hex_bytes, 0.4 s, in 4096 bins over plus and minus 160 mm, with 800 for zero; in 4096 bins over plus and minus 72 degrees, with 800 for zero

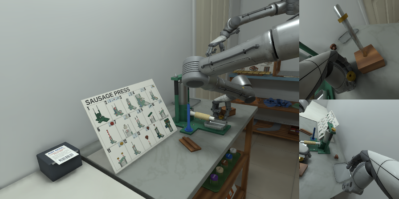R 431 149 1308, 0 100 0, -100 0 -8, 45, tips 14 20 134, 25 81 135, 7 81 135, -11 43 71. L 381 444 1027, 0 100 1, 62 0 -78, 31, tips 14 -26 134, 26 -73 136, 7 -73 135, -11 -44 71. Base. Camera 1202, -2 30 96, 100 7 0

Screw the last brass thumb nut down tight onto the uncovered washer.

800800800800800800927800800800800800800800800800800800800800800800800800800E3F8027F48008028187FD800839801800800800800800800
